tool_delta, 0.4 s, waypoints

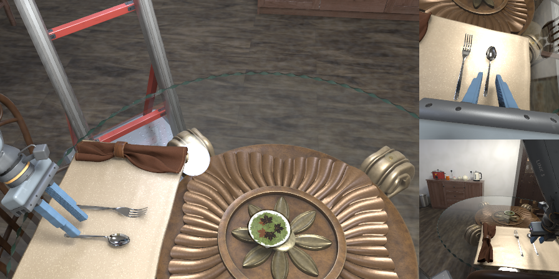R -335 786 490, 49 86 -17, -15 -11 -98, 34. Camera 1603, -3 73 69, 100 4 0

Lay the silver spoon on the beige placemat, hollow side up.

R514503425500500500545
